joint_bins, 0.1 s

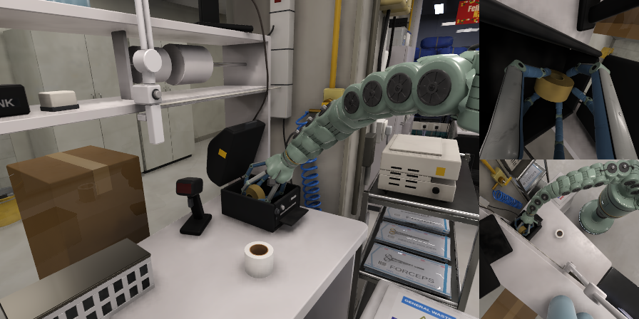R joints 7 28 -7 8 -131 -10 147, 809 174 922, 54 44 -72, 82 -9 56, 59, tips 0 -38 192, 33 -11 192, 20 28 192, -20 28 192, -36 -12 192. Torso joints 228. Camera -64 380 1331, 94 -17 -31, -19 -98 -3

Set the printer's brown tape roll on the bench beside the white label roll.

128 128 128 128 128 128 128 52 128 128 128 125 129 128 126 126 128 130 126 128 128 128 128 128
